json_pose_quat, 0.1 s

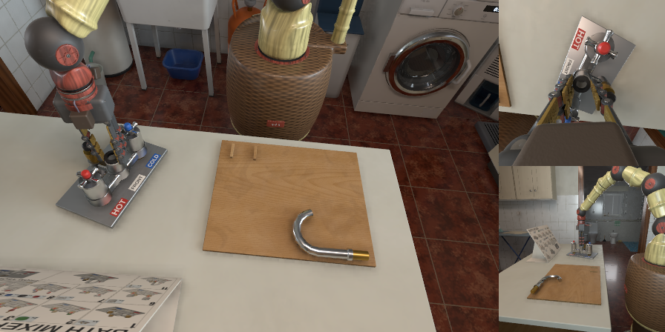R 511 -416 115, -1 0 -100, 15 -99 -1, 36. Camera 952 -96 686, -60 1 -80, -5 100 5
{"arm": {"position": [0.511, -0.416, 0.115], "rotation": [0.002, -0.997, -0.077, 0.003], "gripper": 0.036}}

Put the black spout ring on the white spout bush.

{"arm": {"position": [0.511, -0.416, 0.116], "gripper": 0.047}}
